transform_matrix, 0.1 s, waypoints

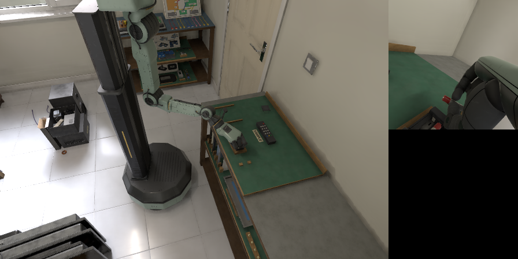R 575 -237 77, 45 -17 -87, 55 -72 43, 0, tips 22 46 128, 24 71 130, 8 53 78, -13 51 69. Camera 334 -1015 1087, -1 66 -75, 100 3 0
matrix: 0.701 0.550 0.454 0.575 0.674 -0.718 -0.172 -0.237 0.231 0.426 -0.874 0.077; gripper: 0.000; thumb: 0.022 0.046 0.128; index: 0.024 0.071 0.130; middle: 0.008 0.053 0.078; ring: -0.013 0.051 0.069

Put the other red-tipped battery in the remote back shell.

matrix: 0.567 0.693 0.446 0.575 0.802 -0.589 -0.104 -0.230 0.191 0.416 -0.889 0.077; gripper: 0.001; thumb: 0.023 0.049 0.127; index: 0.025 0.070 0.129
